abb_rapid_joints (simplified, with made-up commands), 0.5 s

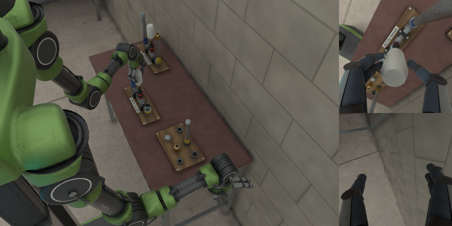R joints 0 8 92 0 -106 9, 582 -236 1008, 55 -11 -83, 82 -13 56, 126, tips 0 -75 146, 12 74 147, -12 74 147. L joints 41 16 76 7 -54 169, 497 578 971, -2 -1 -100, 84 54 -3, 50, tips 0 34 145, 12 -33 147, -12 -33 146. Torso joints 831. Base. Camera 154 -594 2129, 26 58 -78, 90 -43 -1
T_ROB_R: MoveAbsJ [0.5,8.4,91.9,0.1,-106.4,9.0], v10, fine, tool0;
T_ROB_R: g_MoveTo 126.1;
T_ROB_R: Set_thumb [0.0,-74.9,145.6];
T_ROB_R: Set_index [11.5,73.7,146.7];
T_ROB_R: Set_middle [-11.5,73.7,146.7];
T_ROB_L: MoveAbsJ [41.4,15.7,76.4,6.7,-54.0,169.2], v10, fine, tool0;
T_ROB_L: g_MoveTo 49.9;
T_ROB_L: Set_thumb [0.0,34.3,145.1];
T_ROB_L: Set_index [11.5,-32.8,146.5];
T_ROB_L: Set_middle [-11.5,-32.7,146.5];
Set_torso [831.4];
Set_base [0.0,0.0,0.0];

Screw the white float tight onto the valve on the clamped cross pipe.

T_ROB_R: Set_index [11.5,73.6,146.8];
T_ROB_R: Set_middle [-11.5,73.6,146.8];
T_ROB_L: MoveAbsJ [41.3,15.8,76.3,6.3,-54.1,169.7], v10, fine, tool0;
T_ROB_L: g_MoveTo 41.1;
T_ROB_L: Set_thumb [0.0,30.3,145.1];
T_ROB_L: Set_index [11.5,-27.8,146.5];
T_ROB_L: Set_middle [-11.5,-27.7,146.5];
Set_base [0.2,0.0,0.0];
